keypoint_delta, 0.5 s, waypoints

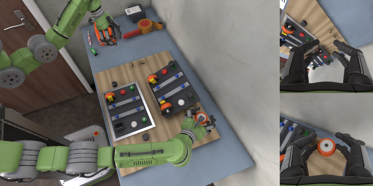R 223 694 261, 58 45 68, 76 0 -65, 47, tips 18 -32 146, 18 32 146, -18 34 147, -18 -33 147. L -185 608 673, 28 95 -12, 38 0 92, 36, tips 18 26 146, 18 -26 147, -18 -26 146, -18 26 147. Base. Camera 856, -7 87 49, 100 8 0

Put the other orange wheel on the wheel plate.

R493495497498500503504500497t500500500i500500500m500478495r500521495 L493496497499500496502501504t500500501i500499500m500499500r500500500 B458501500
